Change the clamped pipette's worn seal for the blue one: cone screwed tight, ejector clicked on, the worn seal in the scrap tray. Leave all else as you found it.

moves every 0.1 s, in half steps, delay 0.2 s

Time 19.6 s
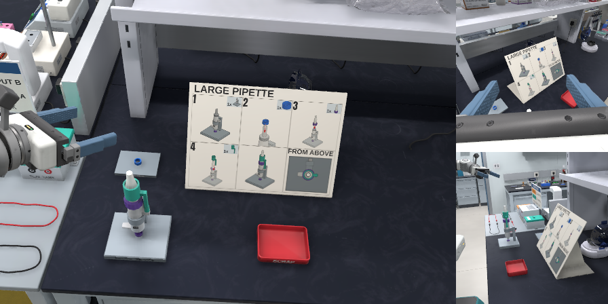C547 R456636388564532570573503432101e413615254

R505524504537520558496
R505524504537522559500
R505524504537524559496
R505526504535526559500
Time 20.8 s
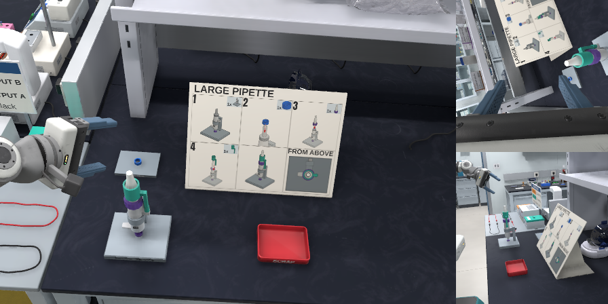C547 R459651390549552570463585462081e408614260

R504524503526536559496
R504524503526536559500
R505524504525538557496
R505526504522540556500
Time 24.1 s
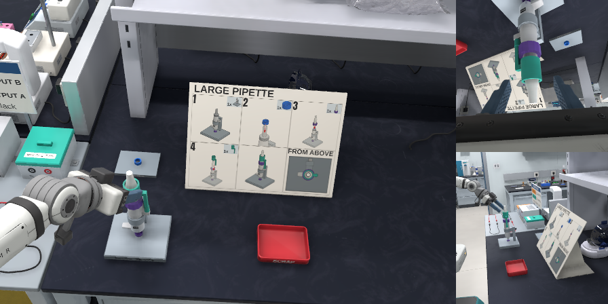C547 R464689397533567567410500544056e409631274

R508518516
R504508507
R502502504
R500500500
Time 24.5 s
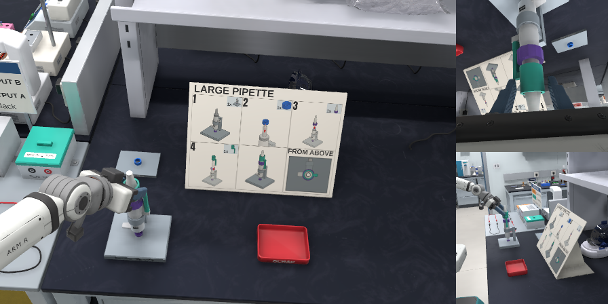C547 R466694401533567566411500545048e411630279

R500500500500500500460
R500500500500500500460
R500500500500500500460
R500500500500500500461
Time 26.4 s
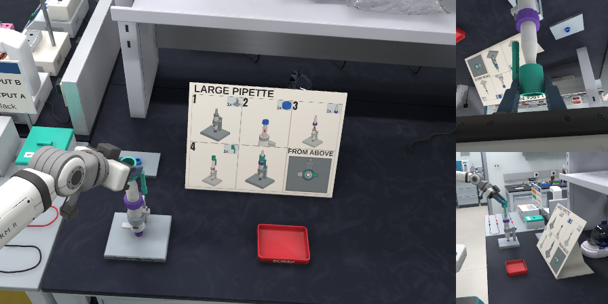C547 R467671400533567566411499546034e410631277

R590500501517536538500
R587518498518542544500
R571530497519546546500
R552544500520548548500
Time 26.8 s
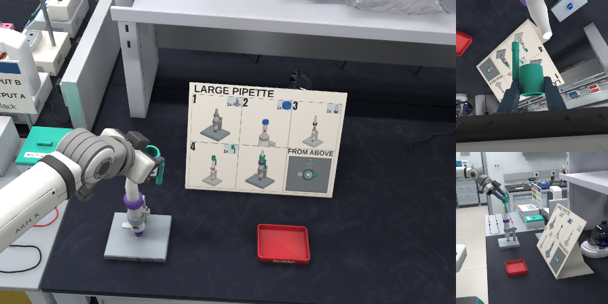C547 R483668400531568566427473563034e414630286

R538558500519550551500
R530562501519550551500
R529562499519552551500
R529562499520552553500
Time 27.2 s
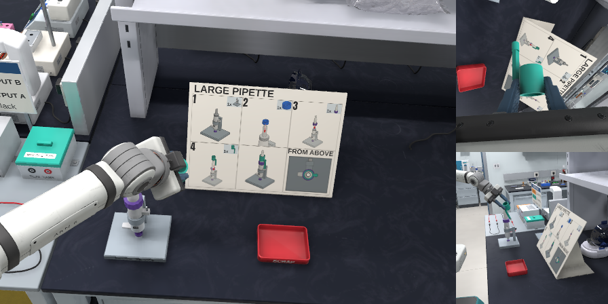C547 R495680400529570565476439576034e418630291

R530562501520552553500
R530560501518552552500
R531560500518552552500
R531562500518552552500
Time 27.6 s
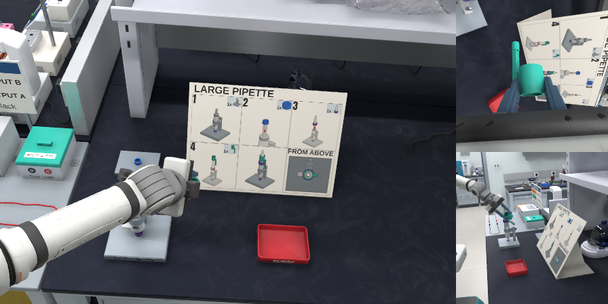C547 R500692400527571565524430567034e423631296

R531562500518554552500
R529560499517554550500
R529560499517552550500
R530560501515554551500
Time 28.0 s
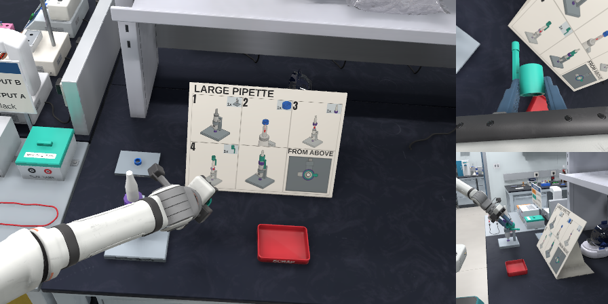C547 R508707400524573564576445534034e430632302

R530562501515554551500
R530562501515554551500
R530562498514552549500
R524566499511542539500
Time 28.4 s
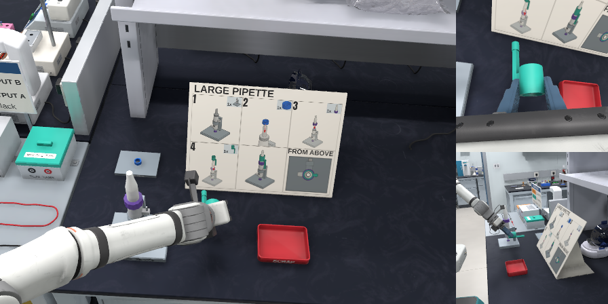C547 R513718400522574564596473498034e439635308

R516570501508528525500
R507566501505514513500
R502558499
R499542498
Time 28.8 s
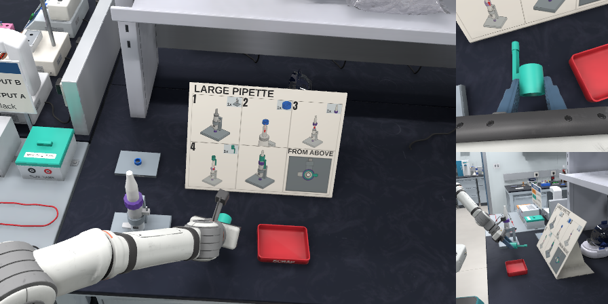C547 R518735400520574564595500470034e447639314

R499530498
R500520500
R500512500
R498506501
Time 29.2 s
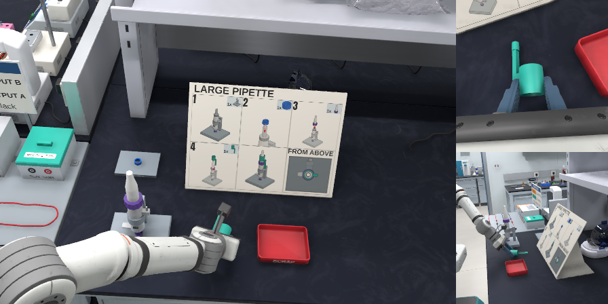C547 R518742400520574564595500470034e450641316

hold
hold
R498504501
R498502501498500501517
hold
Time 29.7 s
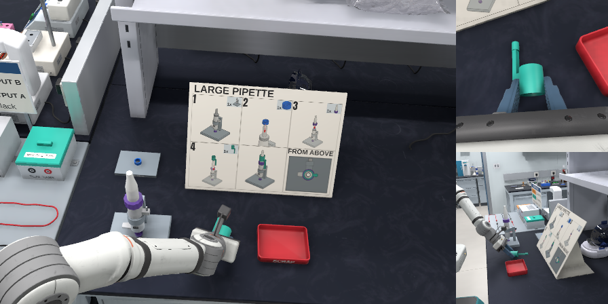C547 R518742400520574565595500470034e450641317

hold
hold
hold
hold
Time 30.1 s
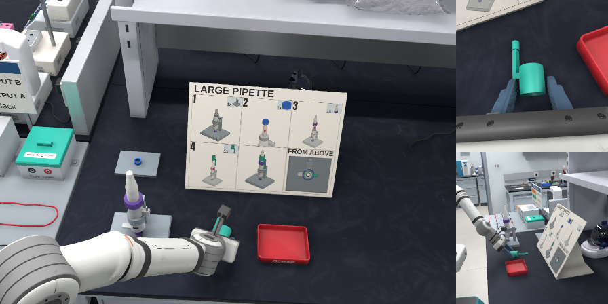C547 R518743400520574564595501470051e450641317

R500496500
R501474497
R499446494497500499500
R494424492496500500500
R490414494494498501500
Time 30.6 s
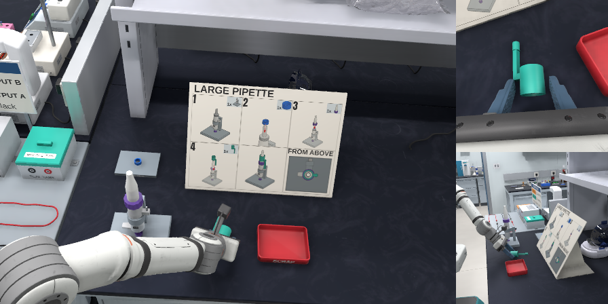C547 R518737400520575563595500470051e447639314

R478410496488498502500
R462412497481496503500
R453416500476496506500
R450420499474496507500
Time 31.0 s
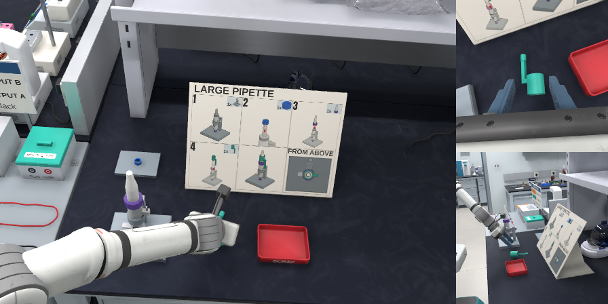C547 R514720399518579559596499471051e438635308

R447420498471496506500
R445418499471494506500
R446420501471494506500
R446420501472494508500
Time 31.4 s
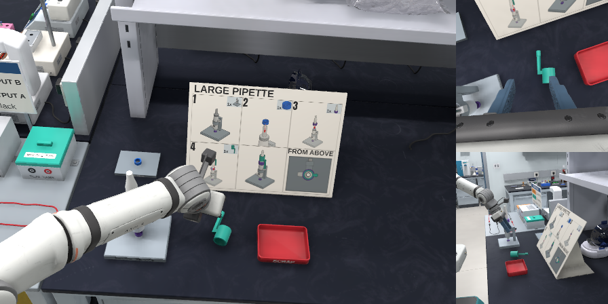C547 R501700398513591540597497475051e432633307

R444418500472494508500
R442420501472492508500
R440426502473492509500
R436436502475494508500
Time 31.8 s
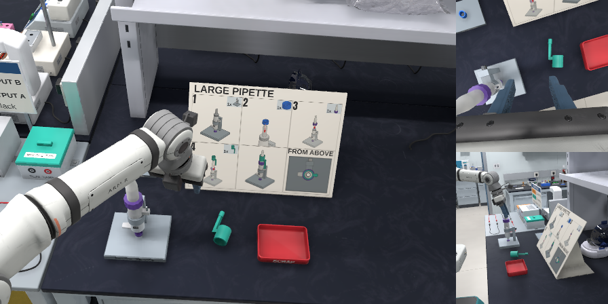C547 R491684398508597524598497479051e431634310

R424460501480494508500
R415482501481494507500
R424502501485496506500
R441516503489498506500
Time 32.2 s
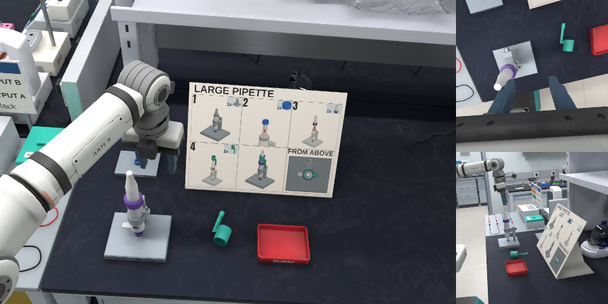C547 R476673398503600508599499483051e430635315

R464524500493498504500
R484524499
R494514501
R498504501
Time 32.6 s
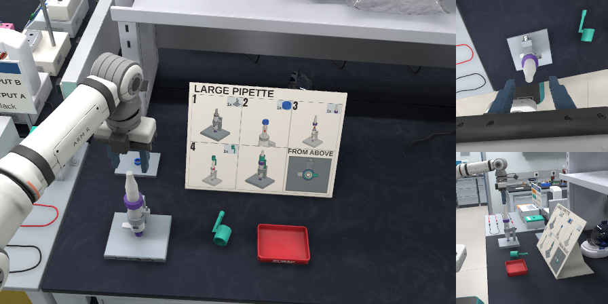C547 R465677398500600500599500485051e427635315

hold
hold
R500520500500500500497
R500544500500500500493
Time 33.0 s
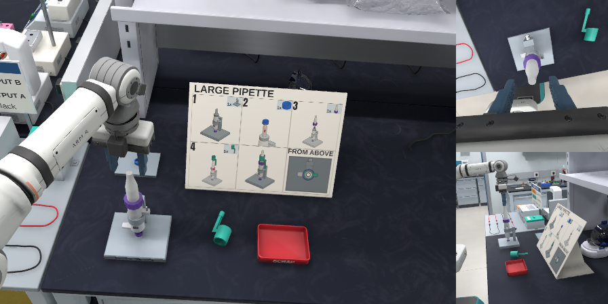C547 R465678399500600500599500485051e427635315

R500562500
R500568500500500500496
R499564498
R499556498
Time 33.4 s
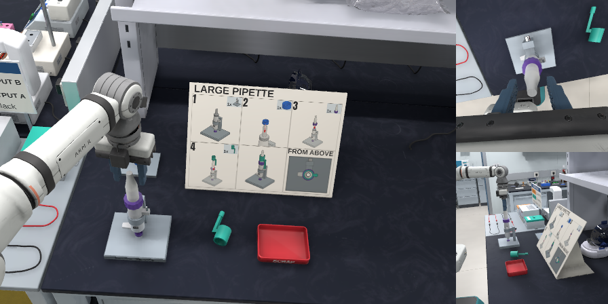C547 R465691399500600500599500485041e427634314

R500540500
R500528500
R500514500
hold
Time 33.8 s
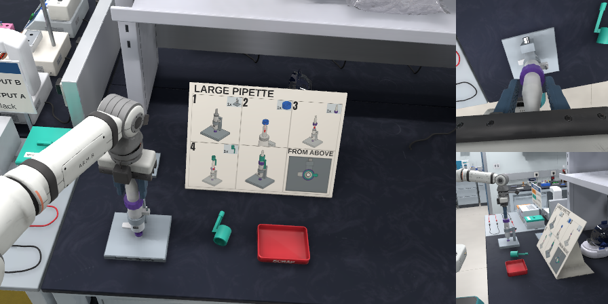C547 R465699399500600500599500485041e427634314

hold
R500500500500500500460
hold
hold
hold
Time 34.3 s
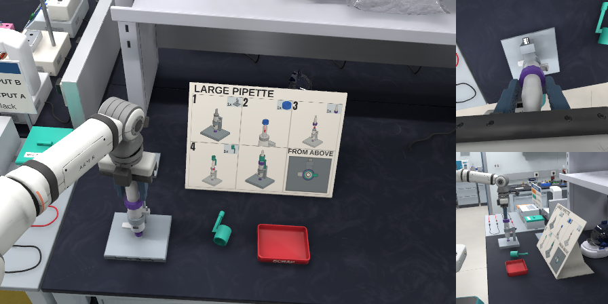C547 R465700399500600500599500485028e427634314

hold
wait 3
R500500500501454502500
R500500500501410502500
R500500500501392502500
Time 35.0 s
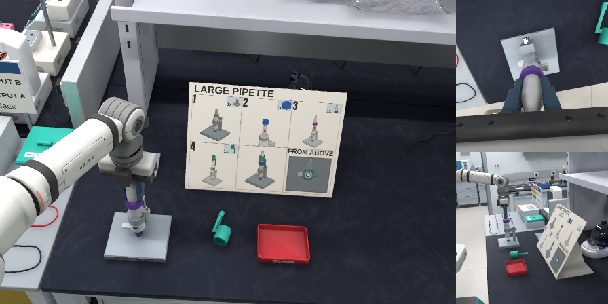C547 R465700399500600500600500498026e427634314

R500500500501392502500
R500500500501392502500
R500500500499392503500
R500500500499390503500
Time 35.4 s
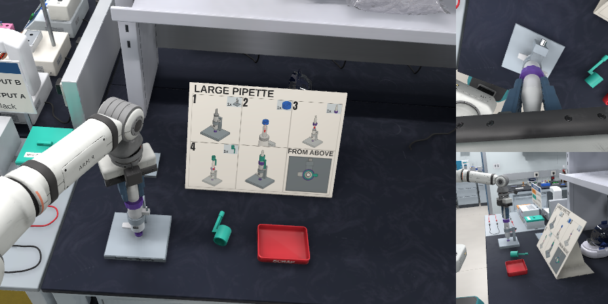C547 R465700399501600500577500563026e427634314

R500500500499390503500
R500500500499392503500
R500500500499392503500
R500500500498390501500
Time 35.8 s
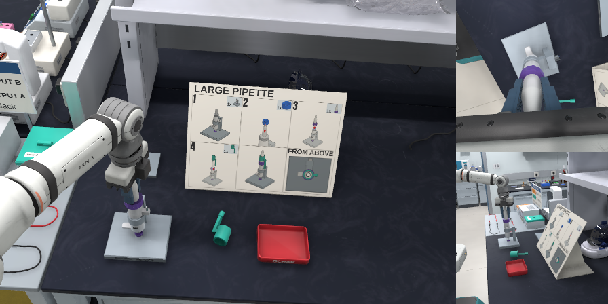C547 R465700399501600500507500600026e427634314

R500500500498390501500
R500500500498392501500
R500500500498392501500
R500500500498390501500
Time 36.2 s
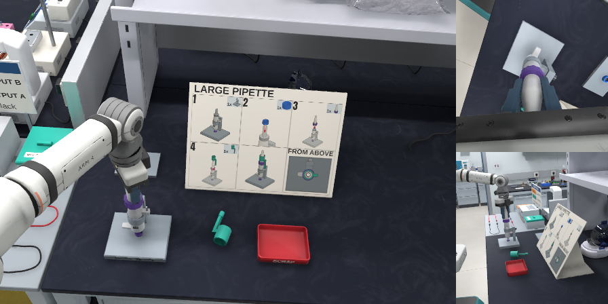C547 R465700398501600501432500573026e426634314

R500500500498390501500
R500500500498392501500
R500500500498392501500
R500500500497392499500
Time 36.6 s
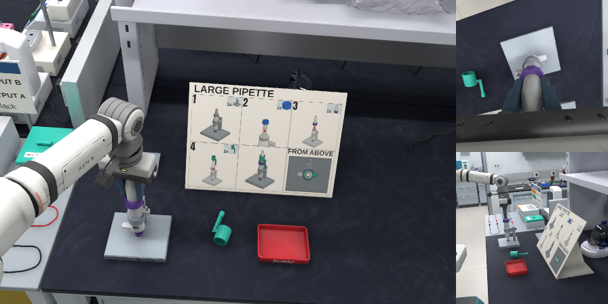C547 R465699398500600501400500491026e427634314

R500500500497392499500
R500500500497390499500
R500500500499398498500
R500500500499436498500
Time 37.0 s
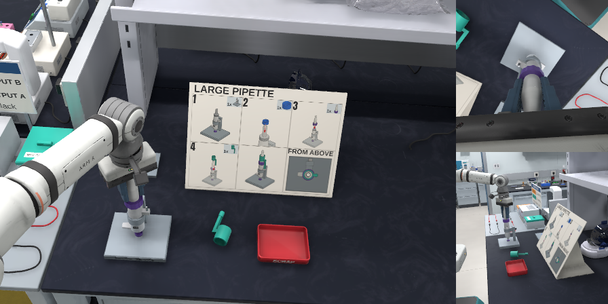C547 R465699398500600501438500421026e427634314

hold
R500500500499496498500
hold
hold
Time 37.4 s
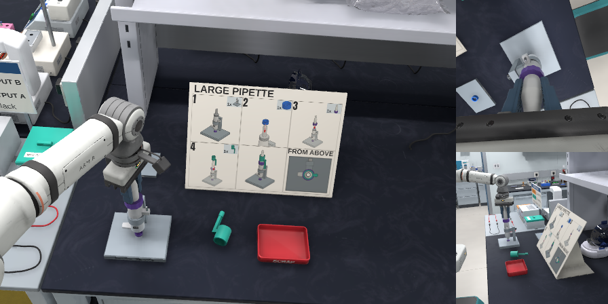C547 R465699398500600501463501407026e427634314

R500500500499500498510
hold
hold
hold
R500500500500508500500
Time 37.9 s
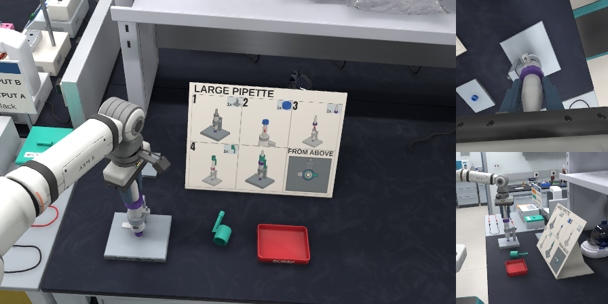C547 R465699399500600500463500407036e427634314

R500500500500546500500
R500500500500586500500
R500500500500604500500
R500498500500608500500
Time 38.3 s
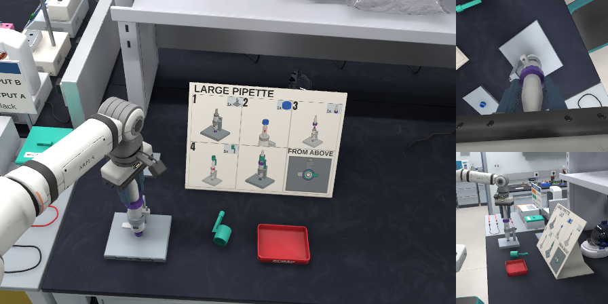C547 R465700399500600500428500431036e427634314

R500498500500608500500
R500500500500608500500
R500500500498610501500
R500500500498610501500
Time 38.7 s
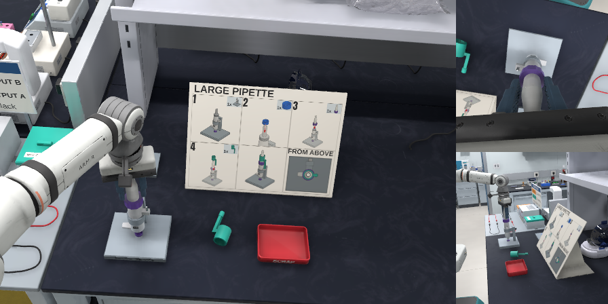C547 R465699399500600500400500495036e427634314

R500500500500608500500
R499500498499608498500
R499500498499608498500
R500500500500608500500
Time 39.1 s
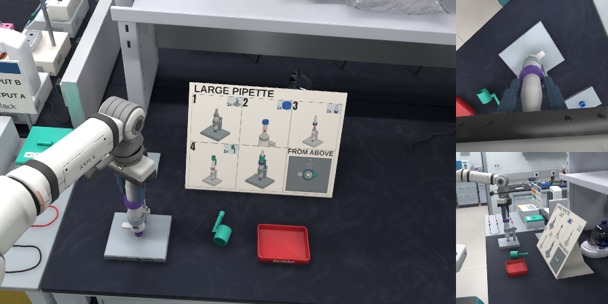C547 R465699399500600499435501576036e427634314

R500498500500610500500
R502498499500610500500
R500500500500608500500
R500500500500608500500
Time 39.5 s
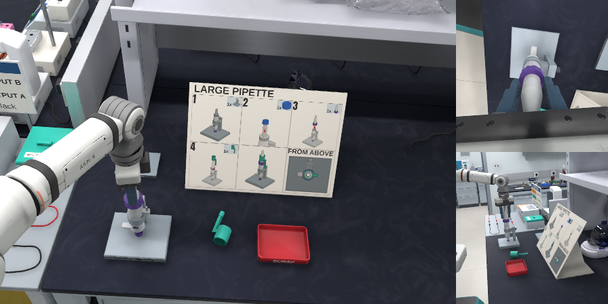C547 R465699399500600500501500600036e427634314

R500500500500608500500
R500500500499608498500
R500500500499608498500
R500500500500610500500
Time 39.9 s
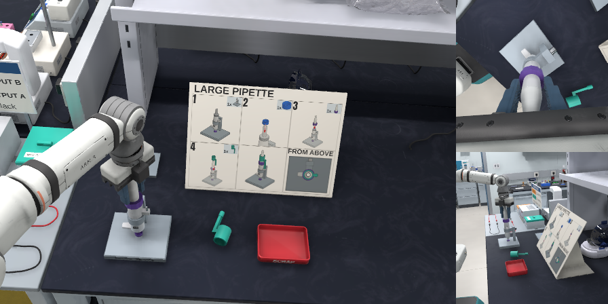C547 R465699399500600500573501568036e427634314

R500500500500610500500
R500500500499600498500
R500500500499562498500
R500500500500524500500
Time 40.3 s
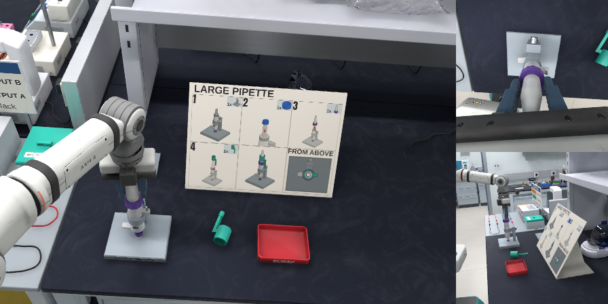C547 R465700399500600500600500496036e427634314

hold
R500498500502500499464
hold
R499500498500498500500
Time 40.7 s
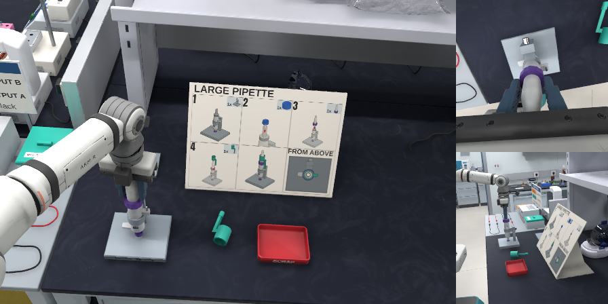C547 R465699399500600500599500485030e427634314

hold
R500500500500492500500
R500500500500456500500
R500500500500414500500
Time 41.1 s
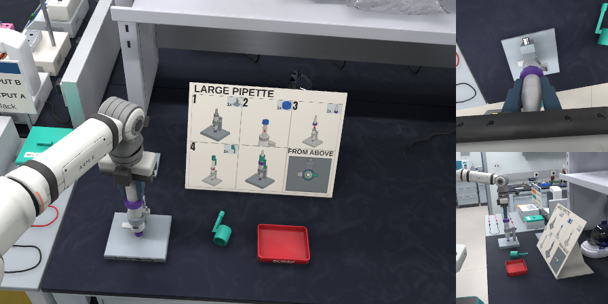C547 R465699399500600500599500488026e427634314

R500500500500394500500
R500500500498392501500
R500500500498392501500
R502500499498392501500
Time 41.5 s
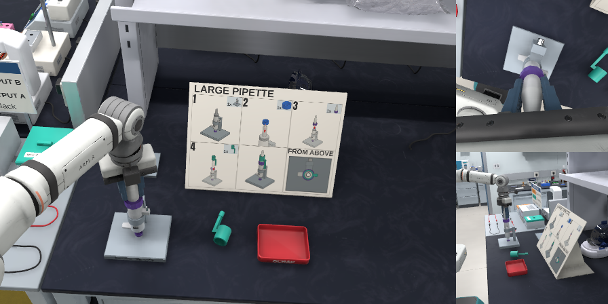C547 R465699399500600500577500563026e427634314

R502500499498392501500
R502500499498390501500
R502500499498390501500
R502500499498392501500
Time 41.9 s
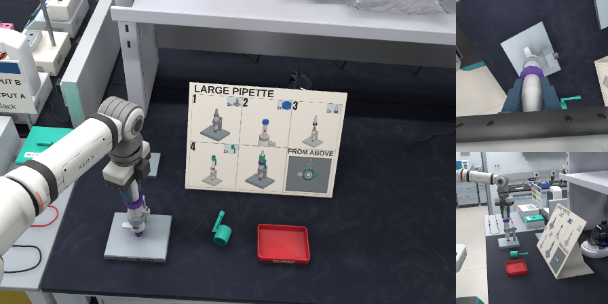C547 R465699399500600500517500599026e427634314

R502500499498392501500
R502500499498390501500
R501500502498390501500
R501500502498392501500
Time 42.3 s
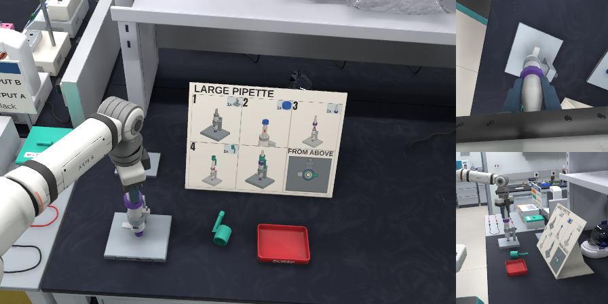C547 R465699398500600500432500573026e427634314

R501500502498392501500
R501500502498392501500
R501500502498390501500
R501500502500390500500
